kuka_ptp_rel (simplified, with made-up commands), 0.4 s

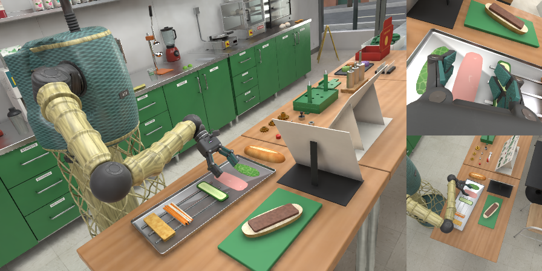R joints 63 31 84 121 15 106 112, 649 -51 71, 68 -30 -67, -41 -91 0, 81. Torso joints 797. Base. Camera 1084 -944 708, -45 78 -43, 89 41 -19

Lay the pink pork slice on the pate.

PTP_REL {A1 -1.31, A2 -1.70, A3 -0.35, A4 -1.09, A5 -0.61, A6 2.03, A7 2.33}
